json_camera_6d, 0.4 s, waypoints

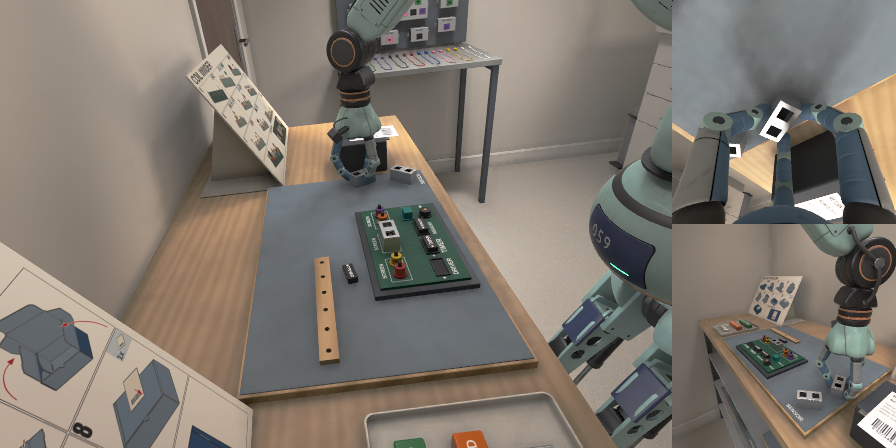R 53 -111 898, 10 85 52, -49 -41 76, 37, tips 0 -26 147, 23 14 147, -24 14 147. Base. Camera 417, -9 -85 -52
{"arm": {"position": [0.053, -0.111, 0.898], "rotation": [-0.864, 0.331, -0.379, -0.494, -0.414, 0.764], "gripper": 0.037, "thumb": [0.000, -0.026, 0.147], "index": [0.023, 0.014, 0.147], "middle": [-0.024, 0.014, 0.147]}, "base": [0.000, 0.000, 0.000]}

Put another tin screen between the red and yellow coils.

{"arm": {"position": [0.053, -0.109, 0.899], "rotation": [-0.864, 0.331, -0.380, -0.495, -0.415, 0.764], "gripper": 0.016, "thumb": [0.000, -0.016, 0.143], "index": [0.012, 0.005, 0.142], "middle": [-0.013, 0.007, 0.143]}, "base": [0.000, 0.000, 0.000]}
